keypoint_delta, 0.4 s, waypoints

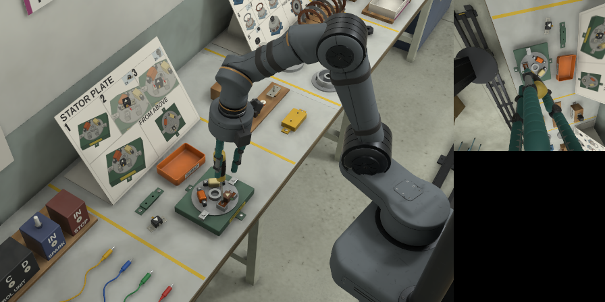R -1 1068 934, -9 100 0, -99 -9 5, 37. Base. Camera 1274, 0 73 68, 100 -1 0

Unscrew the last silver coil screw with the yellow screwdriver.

R502502511478499517530501455 B500500500
